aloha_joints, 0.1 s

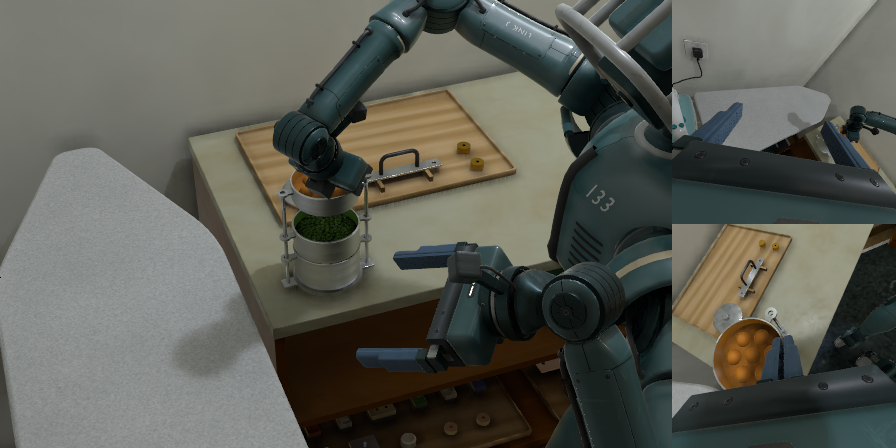R joints 115 24 -127 89 109 -105 -7, 441 -251 201, -30 -56 -77, -87 50 -2, 4. L joints 14 72 45 135 -85 82 39, 362 312 450, 84 -37 -40, -27 -92 28, 110. Torso joints 430. Base. Camera 333 1161 1199, 8 -79 -60, -100 -8 -2
[0.251, 1.249, 0.779, 2.363, -1.484, 1.433, 0.677, 1.00, 2.007, 0.421, -2.224, 1.555, 1.900, -1.829, -0.126, 0.03, 0.430, 0.000, 0.000, 0.000]

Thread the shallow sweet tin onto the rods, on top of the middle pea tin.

[0.251, 1.247, 0.780, 2.363, -1.483, 1.434, 0.676, 1.00, 1.997, 0.420, -2.226, 1.557, 1.892, -1.821, -0.119, 0.00, 0.430, 0.000, 0.000, 0.000]
